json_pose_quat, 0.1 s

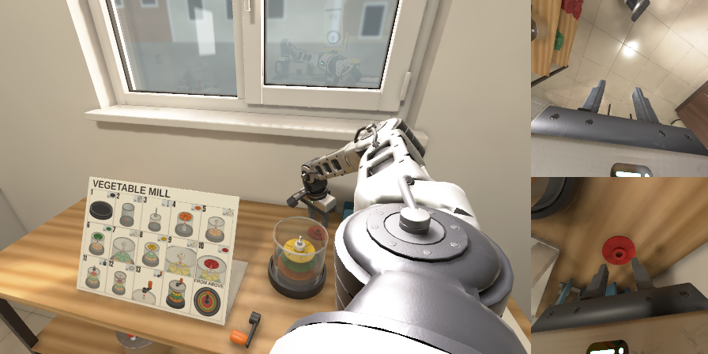R 228 -732 848, -10 -21 -97, 90 -43 0, 41. L 350 251 1138, 0 0 -100, -50 87 0, 49. Base. Head -62 29. Camera 82 -80 1375, 41 -77 -49, -88 -47 0
{"right": {"position": [0.228, -0.732, 0.848], "rotation": [0.061, 0.839, 0.531, -0.098], "gripper": 0.041}, "left": {"position": [0.350, 0.251, 1.138], "rotation": [0.001, -0.260, 0.966, 0.000], "gripper": 0.049}, "base": [0.000, 0.000, 0.000], "head": [-1.083, 0.510]}

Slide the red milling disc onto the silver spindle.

{"right": {"position": [0.225, -0.737, 0.824], "rotation": [0.060, 0.846, 0.520, -0.098]}}
